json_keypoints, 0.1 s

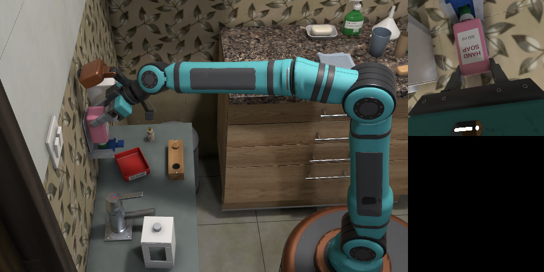R 904 43 271, 78 24 -58, -29 96 0, 56. Camera 365 931 1202, 17 -68 -72, -97 -24 0
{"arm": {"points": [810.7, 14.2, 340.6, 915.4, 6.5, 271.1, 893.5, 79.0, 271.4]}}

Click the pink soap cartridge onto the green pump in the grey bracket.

{"arm": {"points": [810.0, 14.2, 330.0, 913.3, 11.5, 260.7, 894.4, 74.2, 261.0]}}
